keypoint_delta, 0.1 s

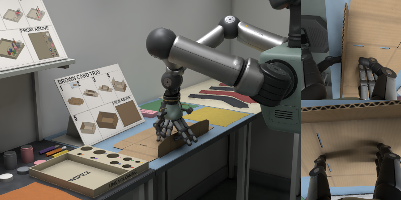R 86 628 1876, -1 100 0, -57 0 -82, 126, tips 0 -76 145, 23 73 147, 0 74 147, -23 74 147. L 67 600 1733, -3 100 2, -83 -4 55, 36, tips 0 27 129, 23 -101 130, 0 -26 131, -23 -101 130. Base. Camera 646, 0 25 97, 100 1 0

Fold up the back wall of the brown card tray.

R501504499500498500502500498t500502501i500498501m500500500r500500500 L489501510519502485494498502t500500500i500498499m500506498r500498499 B500500500
